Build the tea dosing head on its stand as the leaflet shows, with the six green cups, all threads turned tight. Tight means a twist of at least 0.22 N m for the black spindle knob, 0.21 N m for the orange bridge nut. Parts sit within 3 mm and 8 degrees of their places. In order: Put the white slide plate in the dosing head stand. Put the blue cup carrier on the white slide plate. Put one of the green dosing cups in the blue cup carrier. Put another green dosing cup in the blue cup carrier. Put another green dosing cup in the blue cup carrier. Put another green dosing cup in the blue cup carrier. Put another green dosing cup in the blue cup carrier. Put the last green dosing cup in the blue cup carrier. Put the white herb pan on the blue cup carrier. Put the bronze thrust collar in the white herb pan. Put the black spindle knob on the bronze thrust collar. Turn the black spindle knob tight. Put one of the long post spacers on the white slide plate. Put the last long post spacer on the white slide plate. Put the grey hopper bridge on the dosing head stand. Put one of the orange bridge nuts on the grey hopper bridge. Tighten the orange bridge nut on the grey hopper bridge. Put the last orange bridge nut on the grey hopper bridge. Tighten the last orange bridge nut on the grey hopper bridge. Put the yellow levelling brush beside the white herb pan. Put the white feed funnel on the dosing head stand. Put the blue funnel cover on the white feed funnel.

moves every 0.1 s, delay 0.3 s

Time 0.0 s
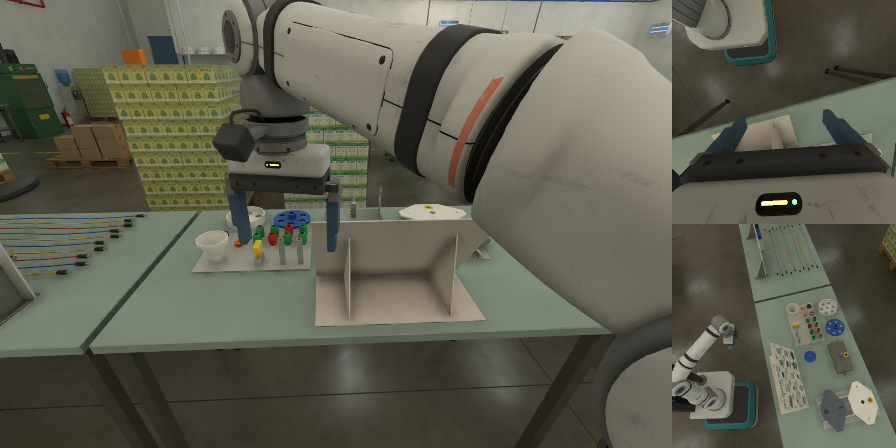C529 R486553330500600500401500514110e540523260

hold
R500499500
R500496500e500496500
R500491500e500491500
R500487500e500486500
R500484500e500483500
R500480500e500480500
R500476500e500479501
R500473500e499479502
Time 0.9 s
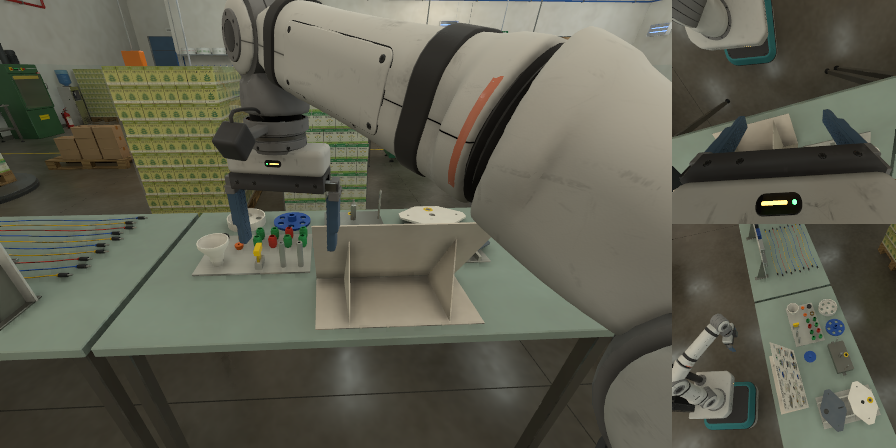C529 R486553330500600500401500514110e540522261

R500476500e499479501
R500478500e500479500
R500479500e500479500
R500479500e500479500
R500480500e500479499
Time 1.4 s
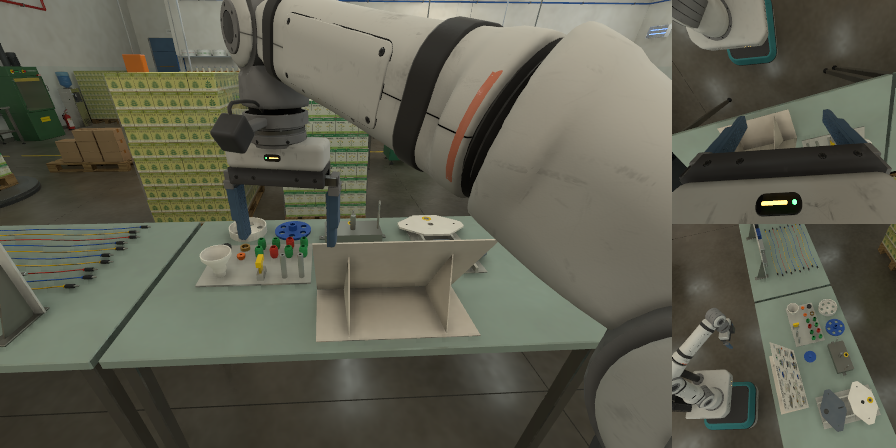C529 R486551330500600500401500514110e539522261

R500480500e500479500
R500478500e500479500
R500479500e500479500
R500479500e500479500
R500479500e500479500
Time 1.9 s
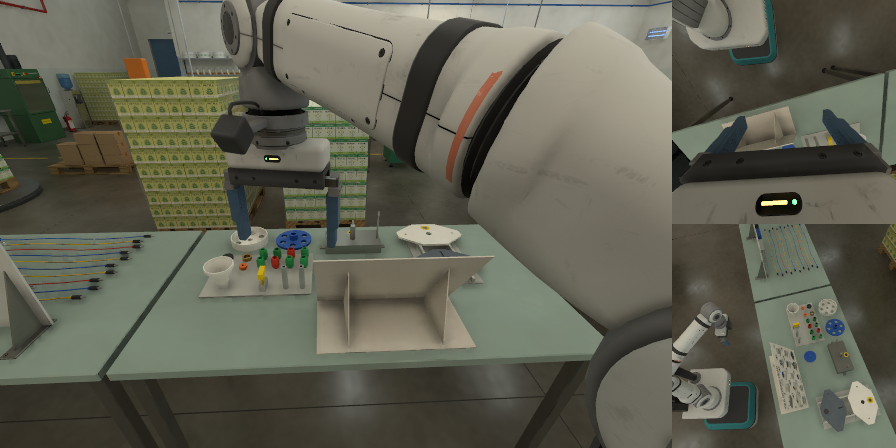C529 R486551330500600500401500514110e539523261

R500480500e500479499
R500479500e500479500
R500479500e500479500
R500479500e500479500
R500479500e500479500
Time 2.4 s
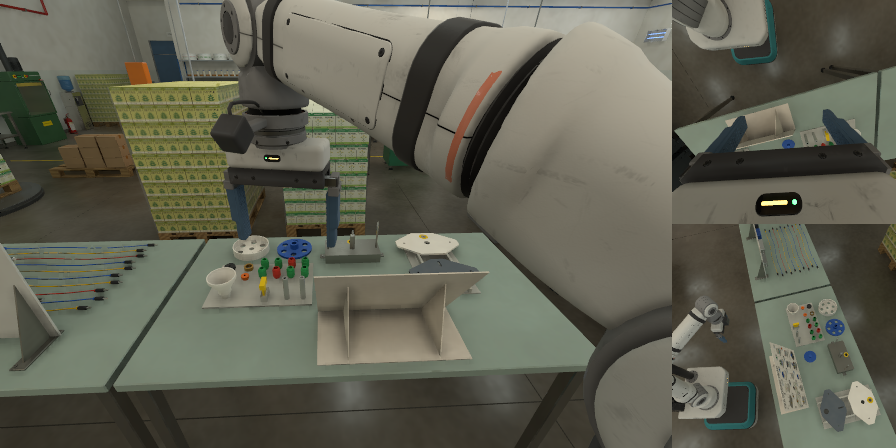C529 R486552330500600500401500514110e539522261

R500478499e500479500
R500479499e500479500
R500479500e500479500
R500480500e500479500
R500480500e500479500
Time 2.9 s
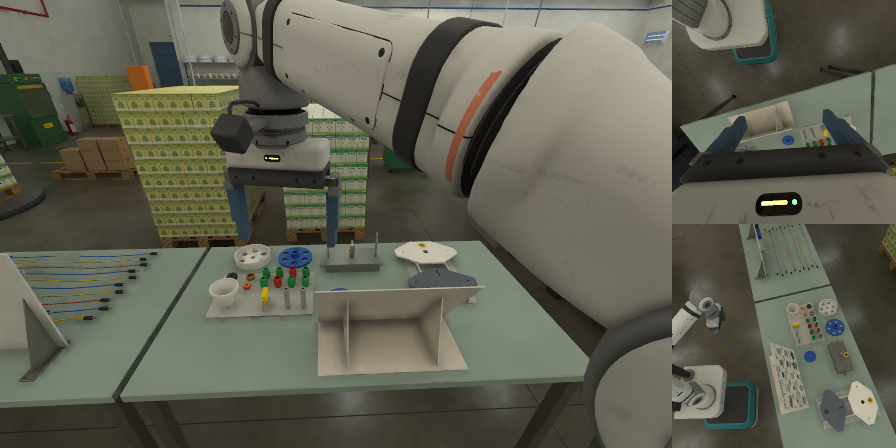C529 R486551330500600500401500514110e539522261

R500480500e500479500
R500479500e500479500
R500479500e500479500
R500480500e500479500
R500482500e501479499
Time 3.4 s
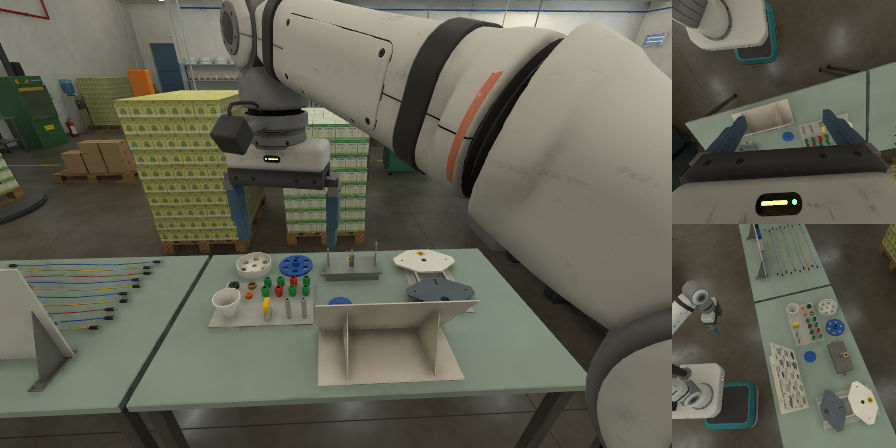C529 R486552330500600500401500514110e539522261

R500485500e501480498
R501489500e501485499
R500494500e500493500
hold
R500499500
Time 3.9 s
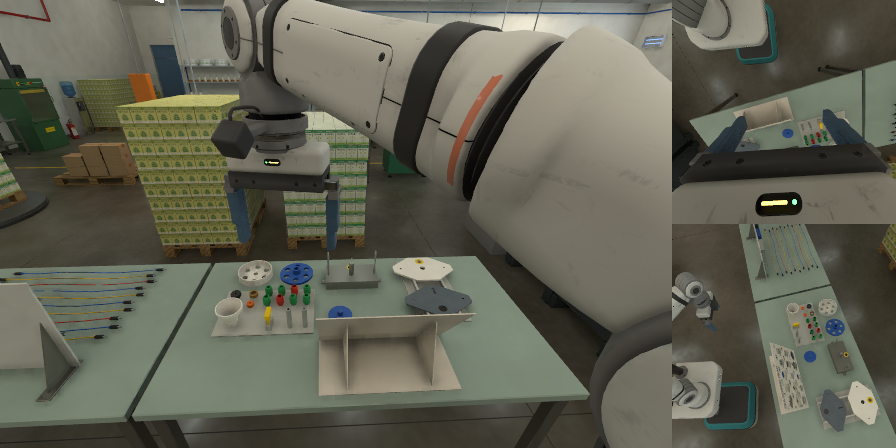C529 R486553330500600500401500514110e540522260

hold
hold
hold
B501500501
B505500503
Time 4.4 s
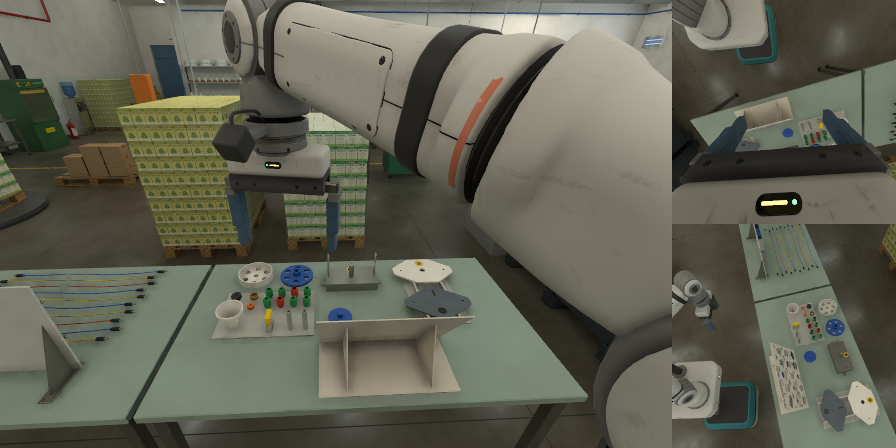C529 R486553330500600500401500514110e540523260

B510500508
B516500515
B522500522
R499500501 B529501529
B534501535
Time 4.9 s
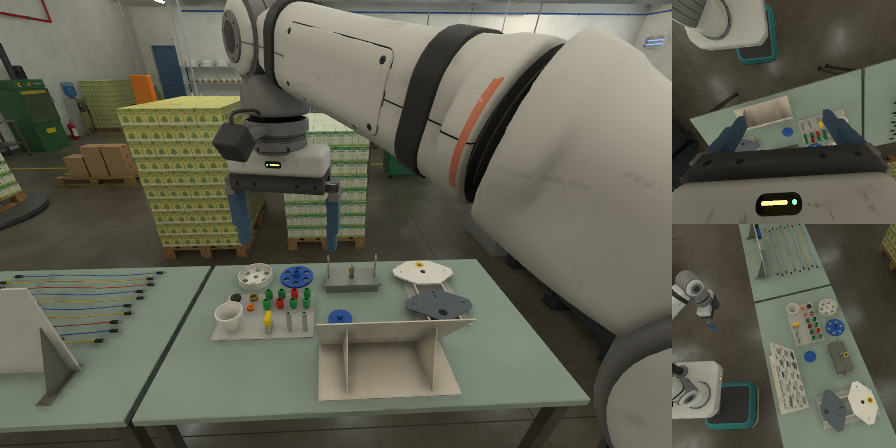C529 R486553330500600500401500514110e540523261

B539501540
B543502546
B547502550
R500500500 B550503553
B552504556
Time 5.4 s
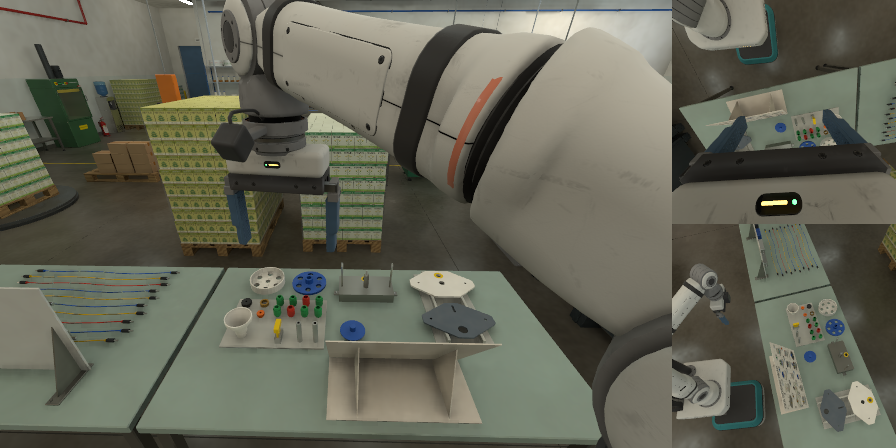C529 R486553330500600500401500514110e540523261

B553504558
B553506557
B553507555
B552507551
B550507546
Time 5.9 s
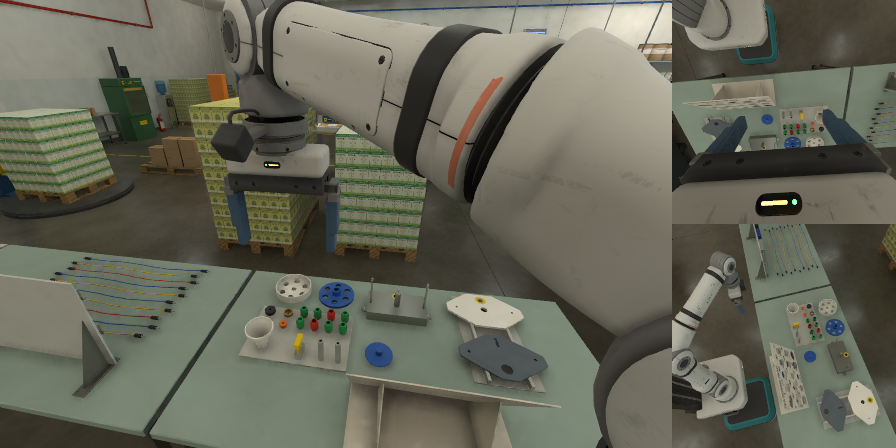C529 R486553330500600500401500514110e539523260

B548508540
B545508534
B540508529
B535508520
B531509513
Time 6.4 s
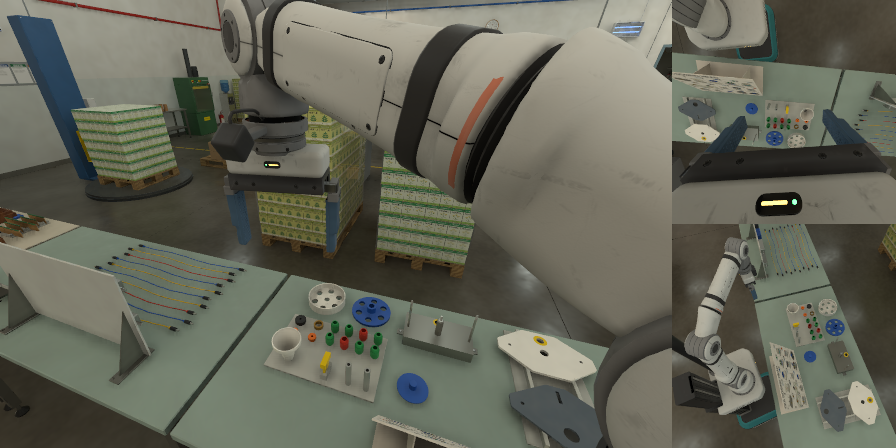C529 R486553330500600500401500514110e540523258

R500500501 B525509509
B519509506
B514510501
B509510498
hold
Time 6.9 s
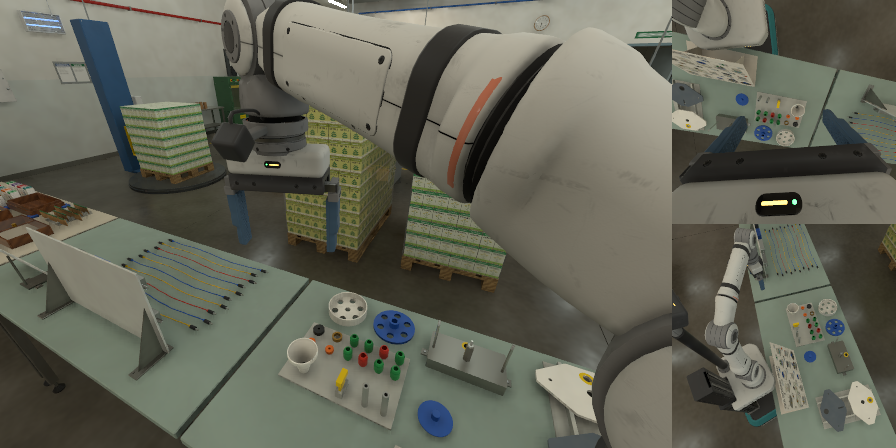C529 R486553330500600500401500514110e540523259

hold
hold
hold
hold
hold
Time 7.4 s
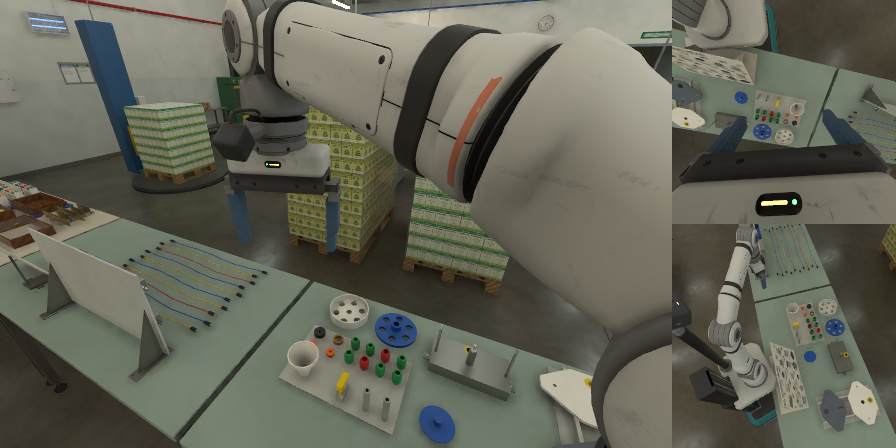C529 R486553330500600500401500514110e540523261

hold
R505505502499498500460 B500500500
R511512506498496501460
R518520508496493501460
R525526513495490501460
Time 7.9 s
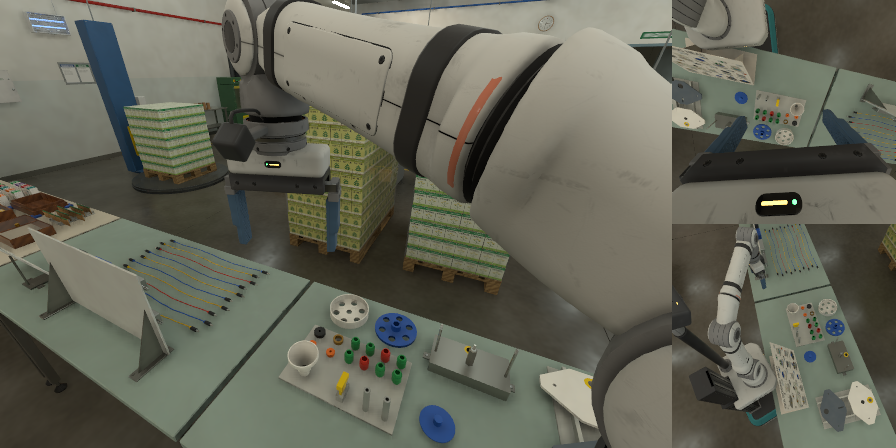C529 R486553330500600500401500514110e540523261

R530532517493488502460
R532534516493487502460
R534536516493487501460
R534537517493487501468
R534536517493487501500
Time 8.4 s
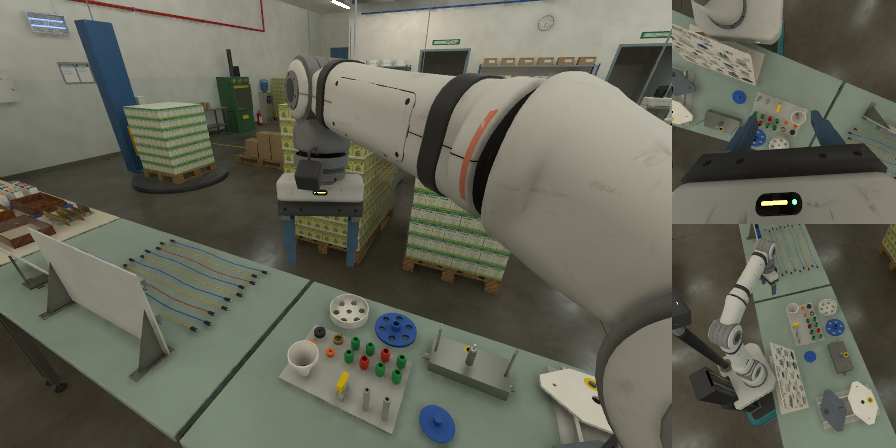C529 R500569337498599489400497494067e541523262

R535536516493487502500
R535536516493487502500
R534537517493487501500
R534537517493486501500
R534536517493486501500
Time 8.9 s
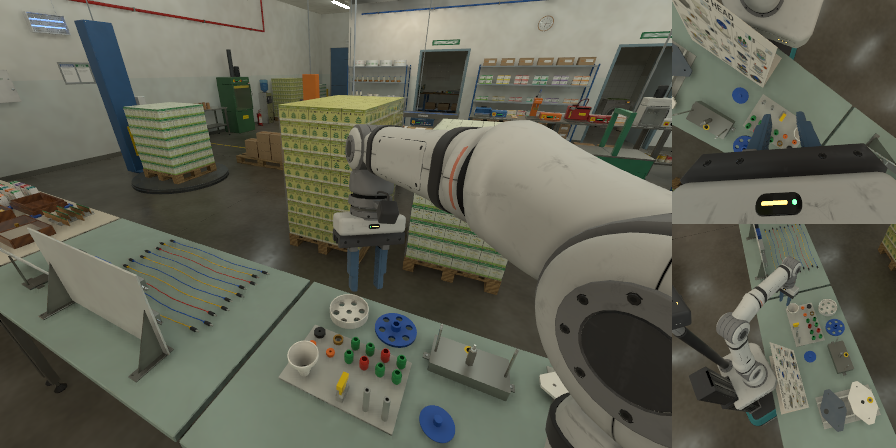C529 R518589346499597474405491471035e540524272

R535535517493487501500
R535536517493487501500
R535536517493487501500
R535536517493486502500
R535536517493486502500
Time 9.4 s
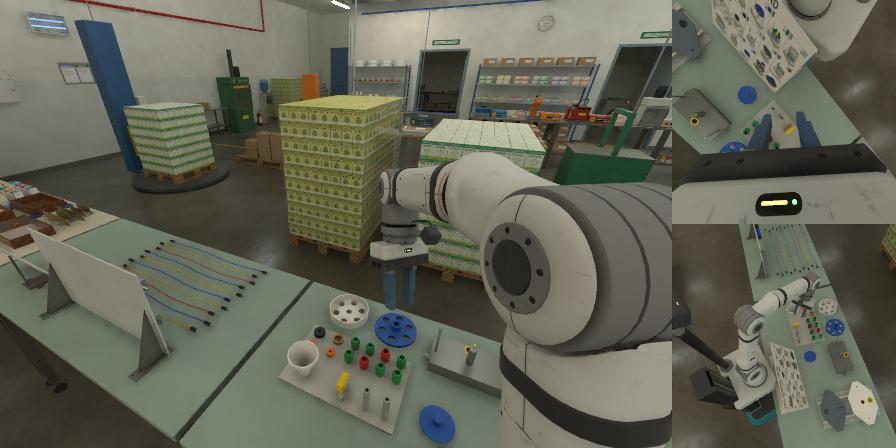C529 R535606355503593463414484452035e541528286

R535536517493487501500
R535536517493487501500
R535536517493487501500
R535536517493486502500
R535536517494486502500
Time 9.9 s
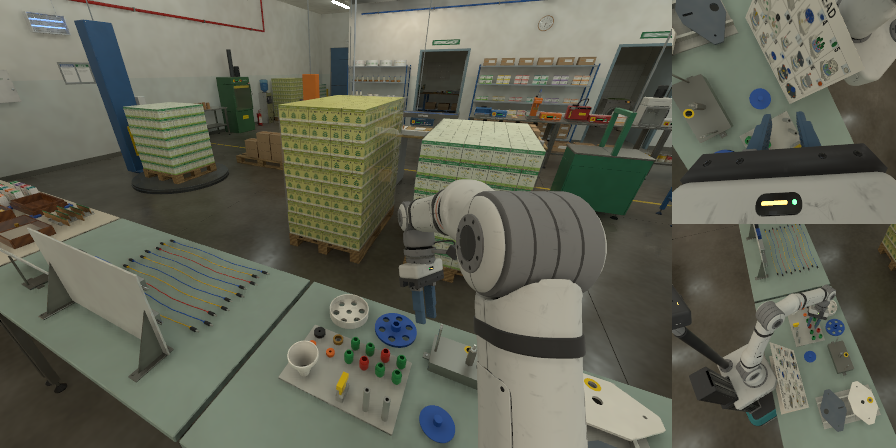C529 R554626364511587451429473435035e545537306

R535536518494487501500
R534535518493487501500
R531533516494488501500
R528529514495489501500
R521521510496491501500
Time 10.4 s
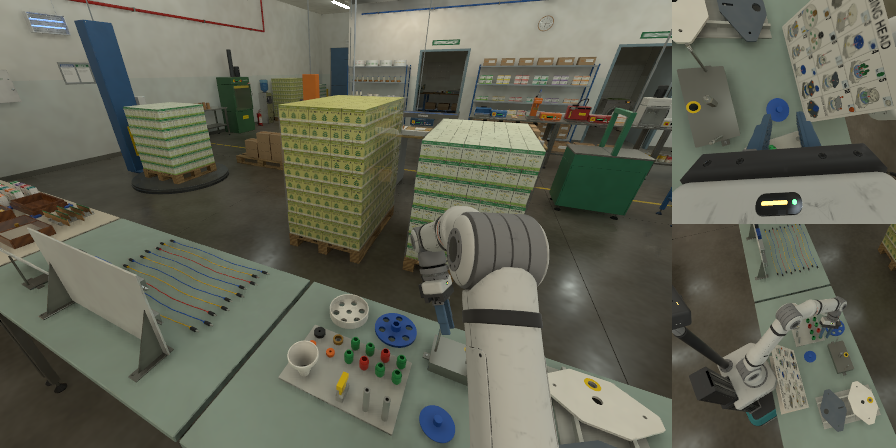C529 R575648375522579443450459424035e553556328

R514514507497494500500
R507507504
hold
R500499500
hold
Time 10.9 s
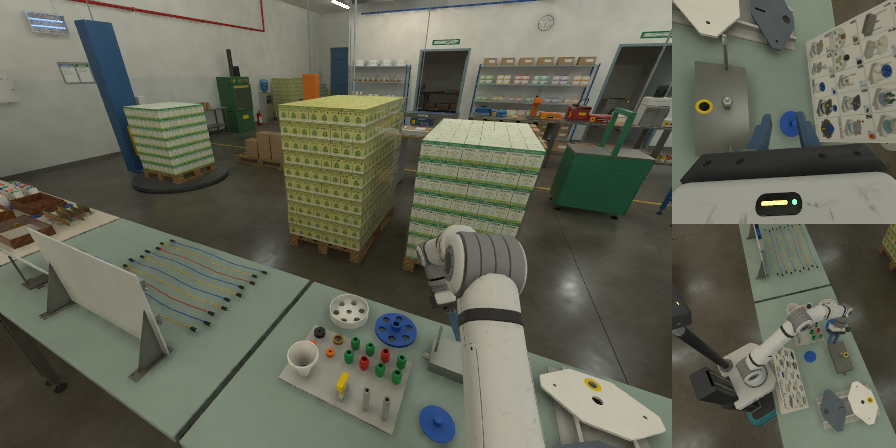C529 R585658380529575441461453421035e557566336

hold
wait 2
R503494500
R509490500
R523492499501499499500
R537498499503499498500
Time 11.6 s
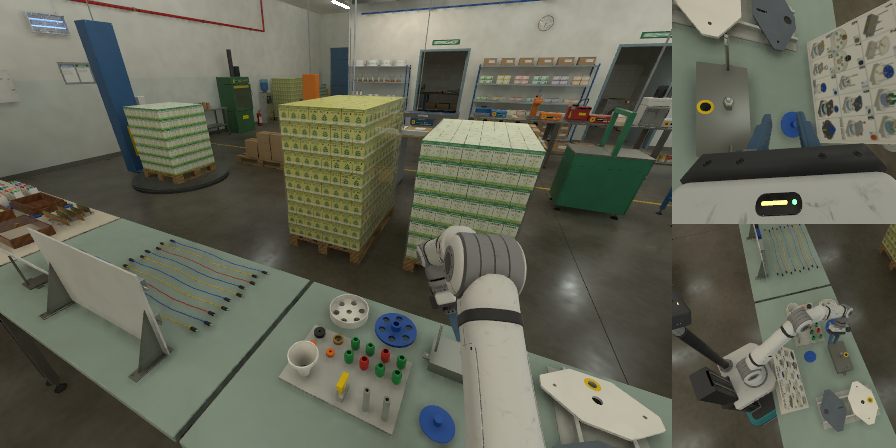C529 R585658380529575441461453421035e557566336

R548505499505500496500
R552510499506500494500
R552513499506499493500
R552514499506499494500
R553514499506499495500
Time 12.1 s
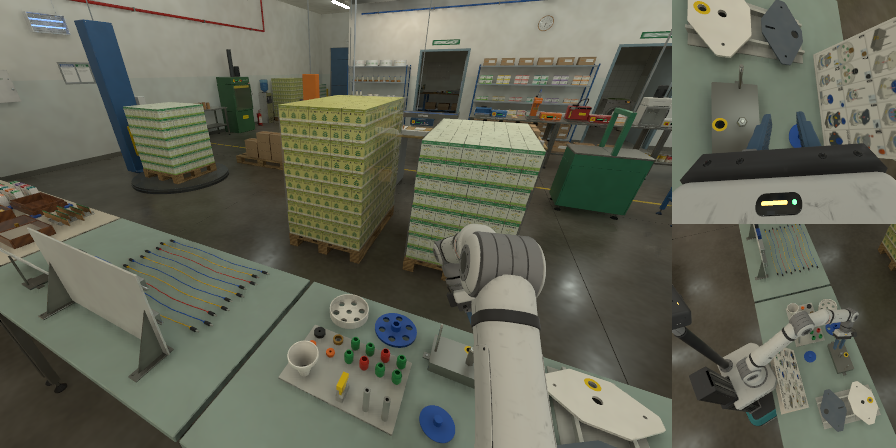C529 R603657380532577445460459418035e566566334

R553514499506499495500
R553514500506499494500
R553514500506499494500
R553515499505499494500
R553514499505499495500
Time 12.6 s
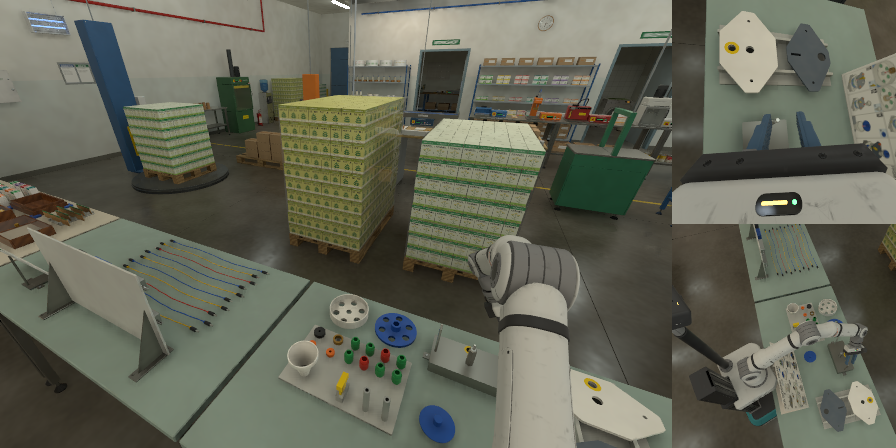C529 R631664380541579454457472414035e578571333

R552514499506499495500
R552514499506499494500
R553514500506499494500
R552516500506499494500
R550520500507499493500
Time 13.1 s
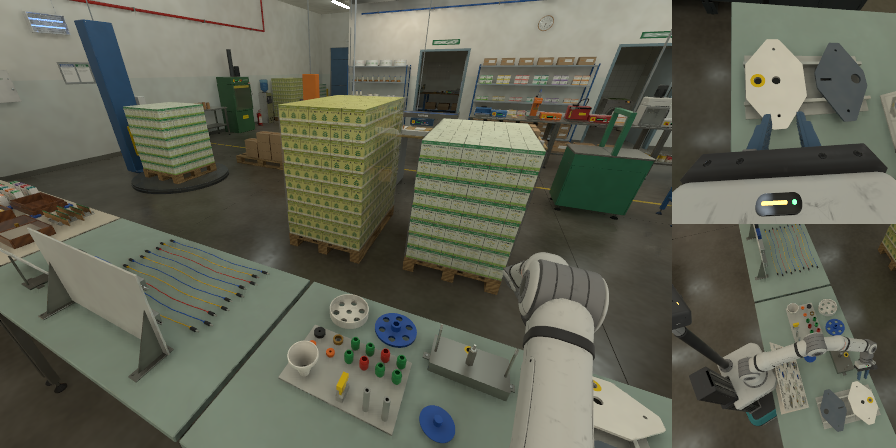C529 R657671380548579462456484412035e589579332

R546525499506499494500
R537532499504499496500
R526535500
R514529501
R505519500
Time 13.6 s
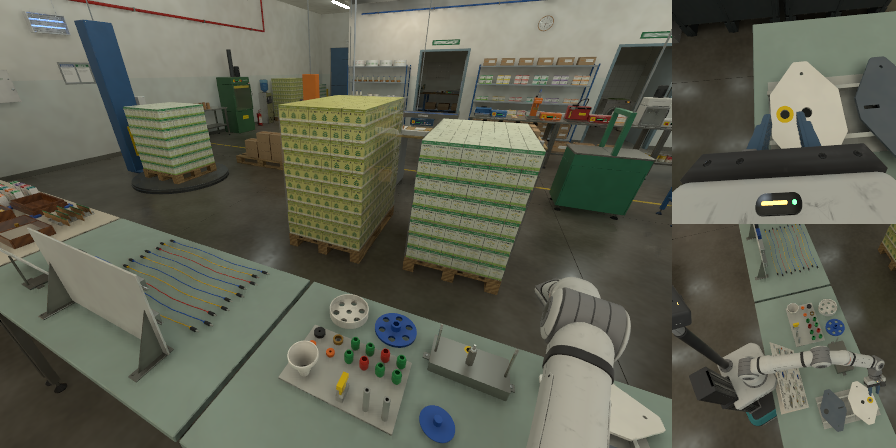C529 R684681380556577471456498410035e602593331

R501509500
hold
hold
hold
hold
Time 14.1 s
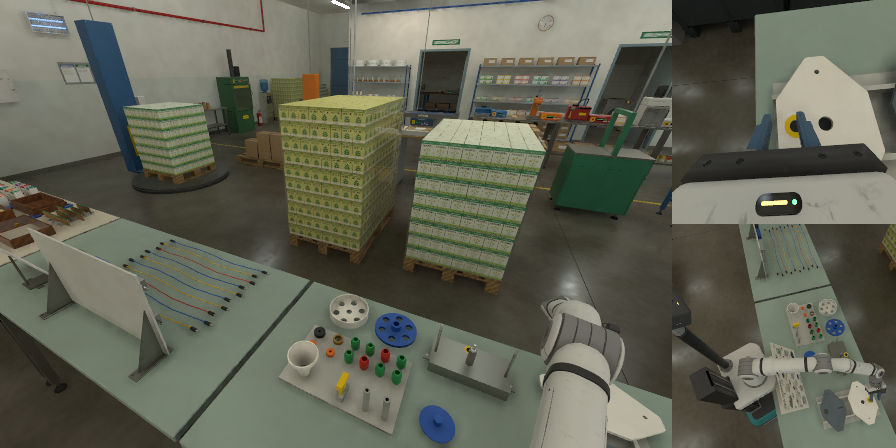C529 R692694380558577472456500410035e606607332

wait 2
R500505500
R500511500
R500513500
R499511500
R499509500
R500507500
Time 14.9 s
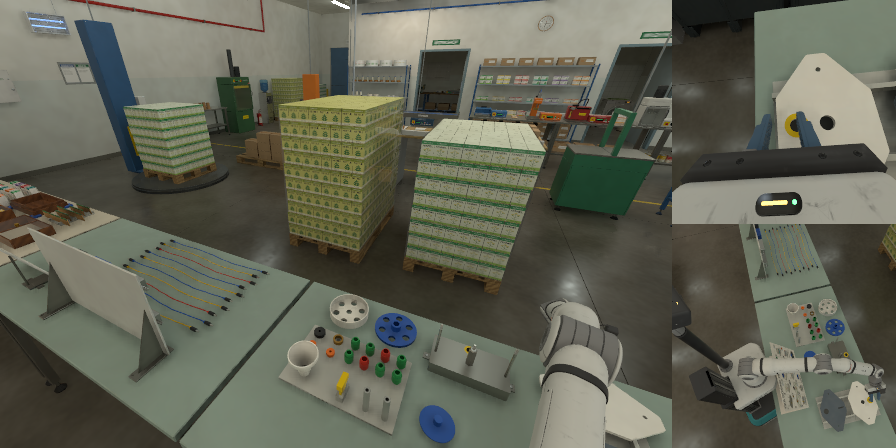C529 R692696380558577472457500410035e607609332

hold
hold
R500500500500500500465
R500500500
hold
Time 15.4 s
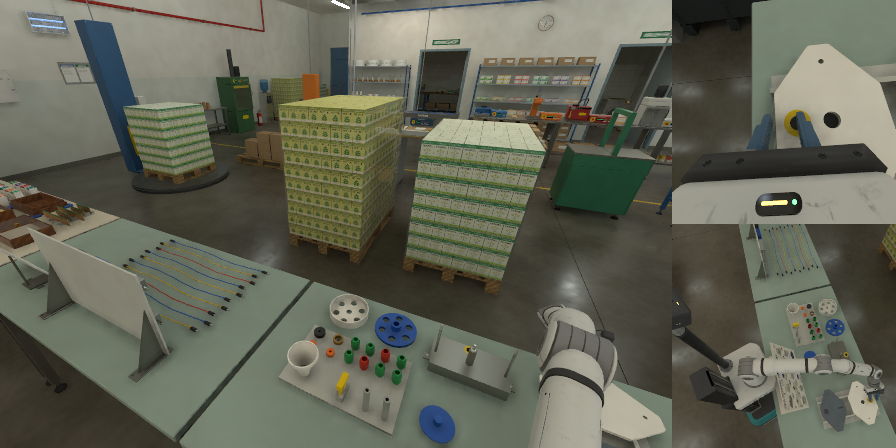C529 R692701380558577472457500410035e607612332

hold
hold
hold
hold
hold
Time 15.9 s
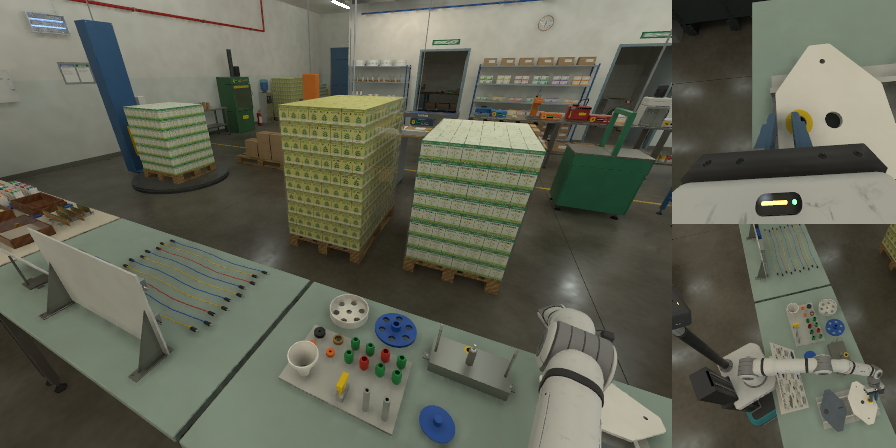C529 R692701380558577472457500410021e607612332

R500493499
R500484499
R499470500
R497459501
R495451502
R492448503
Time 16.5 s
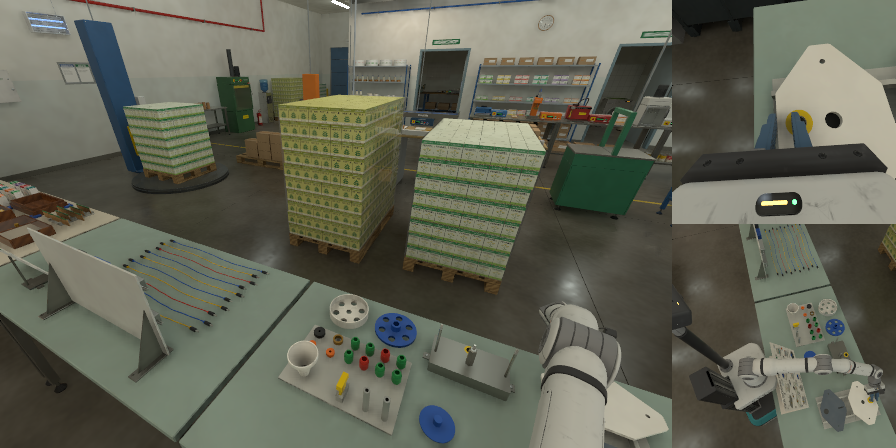C529 R692695380558577473457501410020e606607331

R486449505
R480452507
R472459511
R465467514
R458479517
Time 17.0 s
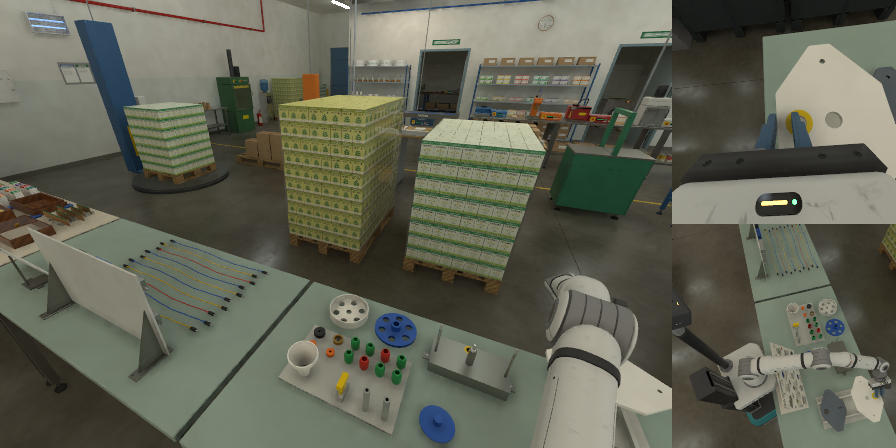C529 R687671382558577473457501410020e602591330

R454490519
R452497520
R452500520
R452500520
R452500519
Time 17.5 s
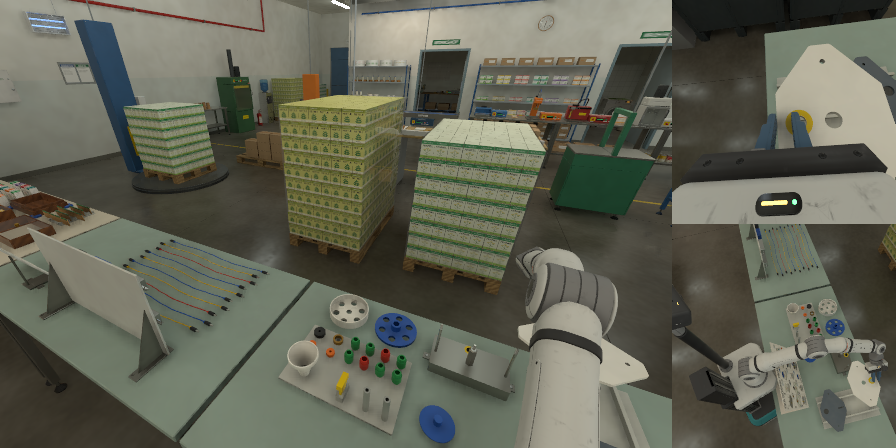C529 R666659390558577473457501410020e591579332

R452499519
R451500519
R451500520
R453500520
R456501518
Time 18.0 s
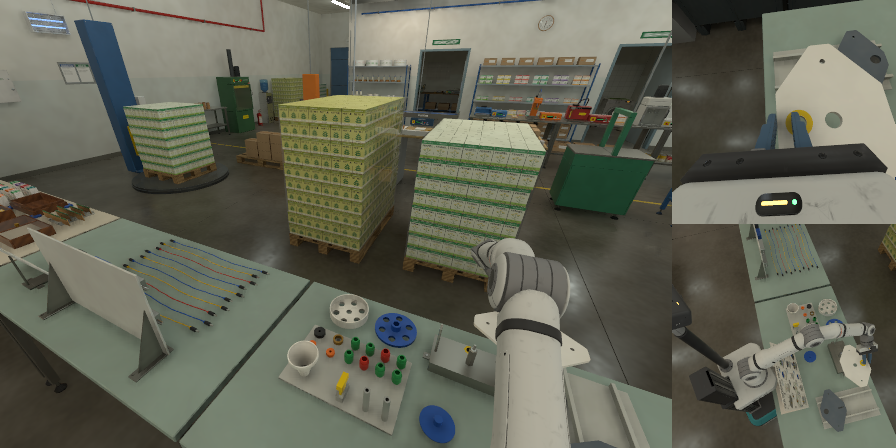C529 R637660402558577473457501410020e574577338

R461504515
R473506510
R486507505
R495505501
hold
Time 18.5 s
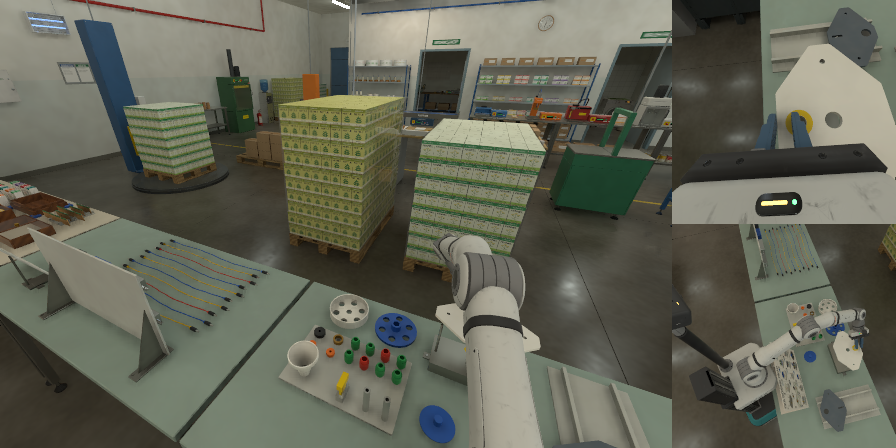C529 R615662411558577473456501410020e564581343

hold
hold
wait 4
R499500494498500501500
R498503488
R497505487
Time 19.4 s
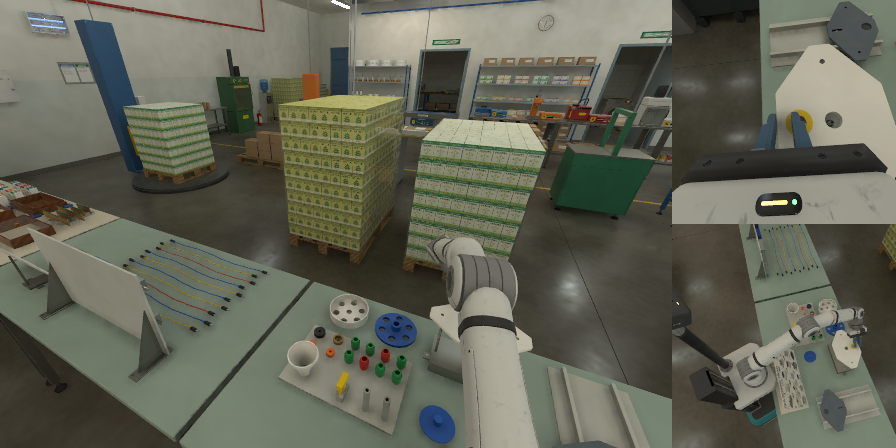C529 R614664411558577473457501410020e563582344

R497507490
R498510494498500500500
R500513498
R500519500
R500525500
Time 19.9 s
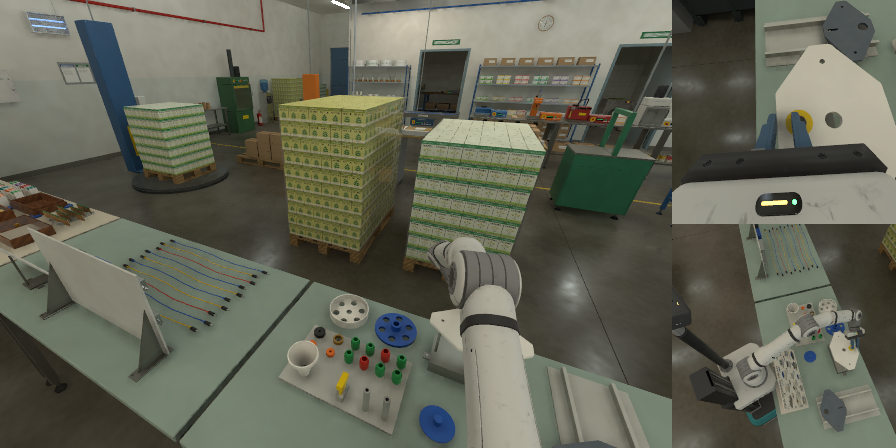C529 R613666407558577472457500410020e563579343

R500529499
R500530499
R499530499
R499530499
R499527499
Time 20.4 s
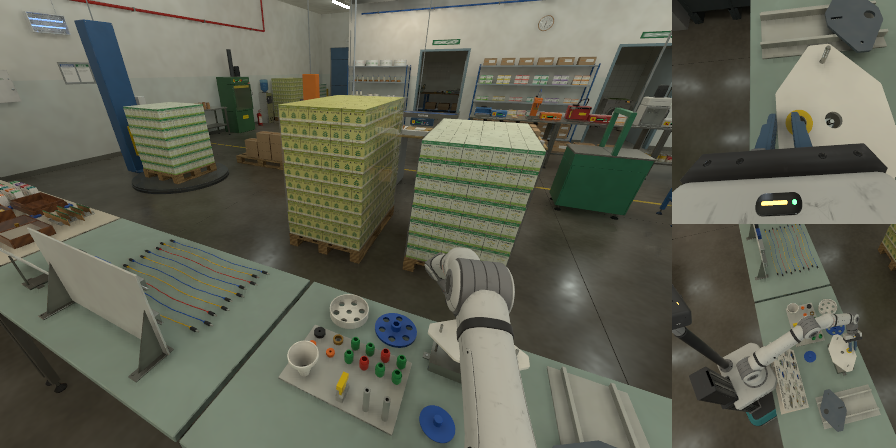C529 R613678406558576471457499410020e563586345

R500523499
R500516499
R500509500
R499503500
hold
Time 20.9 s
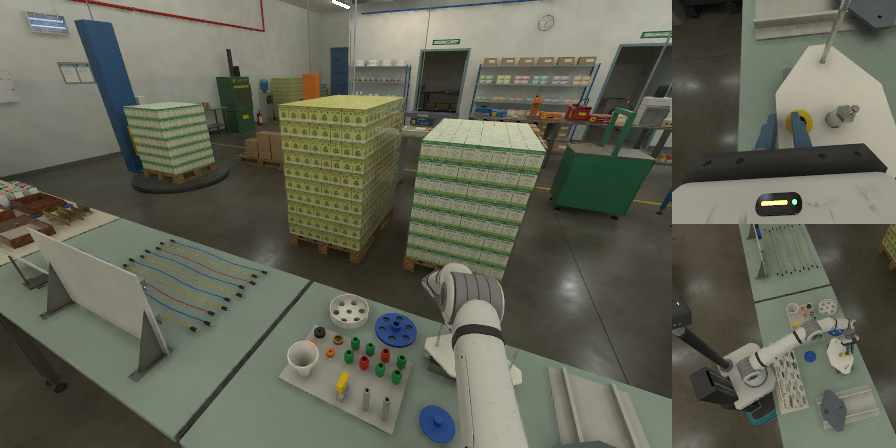C529 R613694406558576471457499410020e564596349

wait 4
R500498499
hold
hold
hold
R500499499501500500513
hold
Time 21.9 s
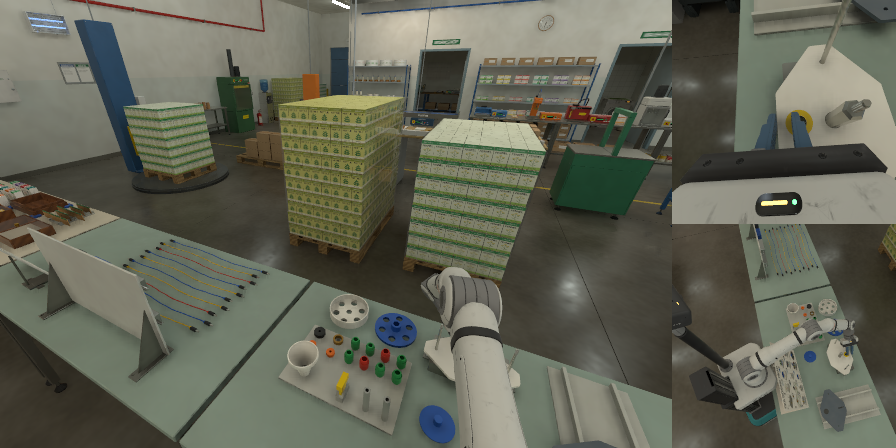C529 R613697406558576471457499410020e564598349

hold
hold
hold
R500500499
hold
hold
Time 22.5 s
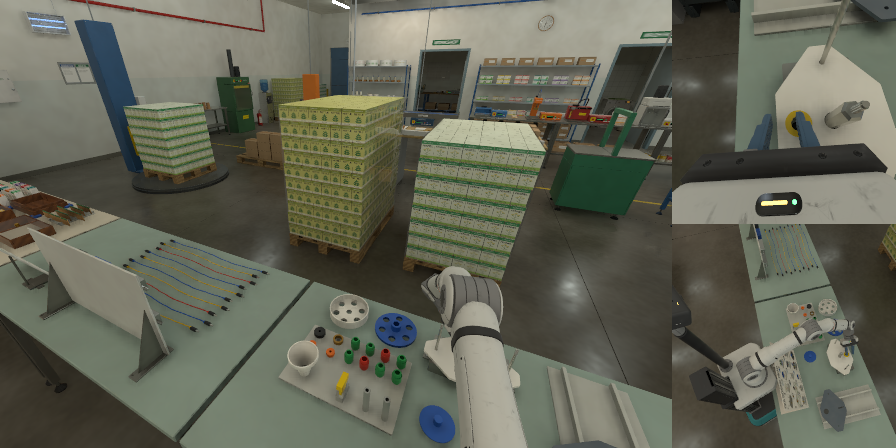C529 R613697406558577472457500410033e564597349

hold
R499493500
R499484500
R497470501
R494459502500500500517
R484457506
R475463510501500502500
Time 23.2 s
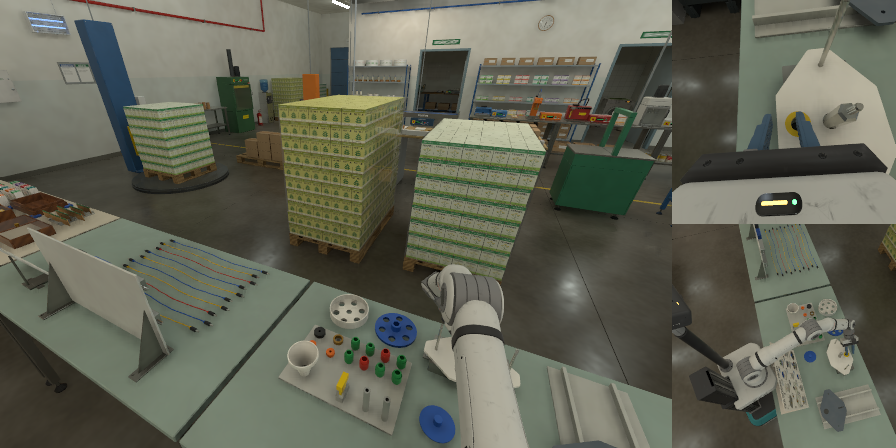C529 R613694406558577472457500410033e564595349

R470479513504500508500
R470496513507500514500
R465510515508500517500
R457518519508500517500
R452523521507500516500
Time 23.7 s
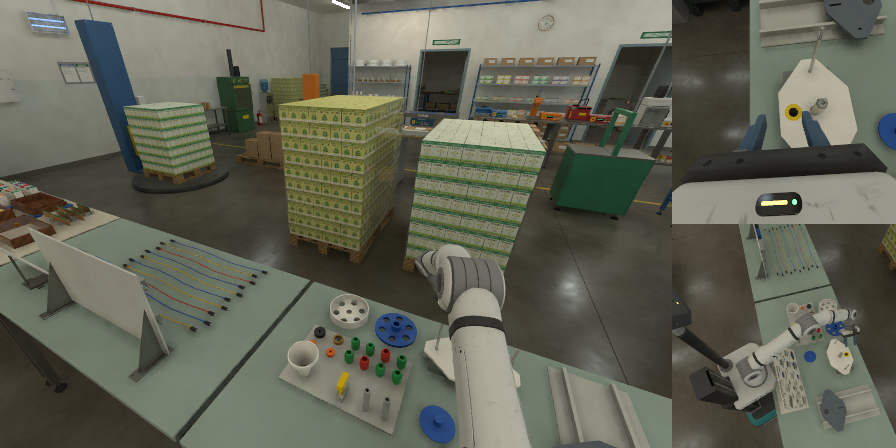C529 R604675410554580475457500410050e559583345

R451525521507500516500
R451525521508500516500
R451525520508500516500
R453523520508500515500
R458521518507500514500
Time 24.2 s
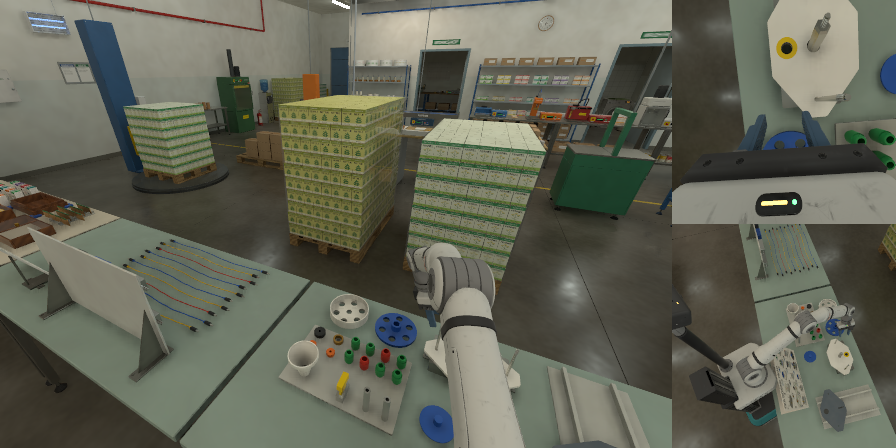C529 R580684420527595487457500410050e555585347

R469516513505500510500
R481510508503500506500
R491504504502500503500
hold
hold
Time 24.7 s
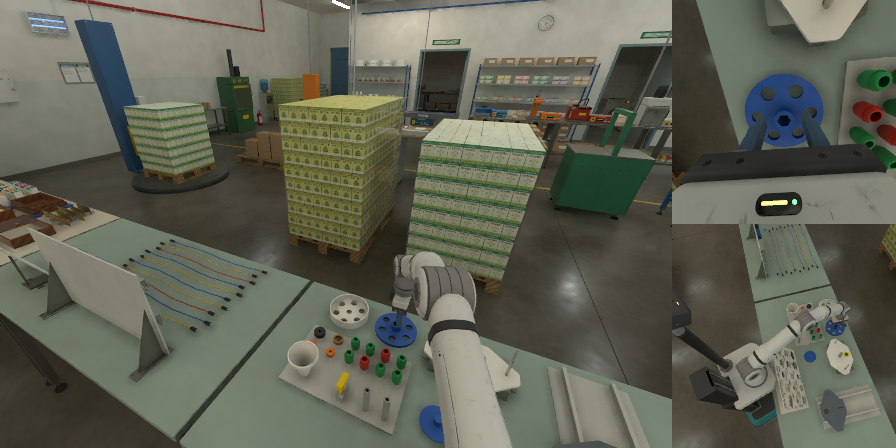C529 R557696430503600498457500410050e551592350

hold
hold
R500500500
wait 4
R500505500
R500511500
R500517500
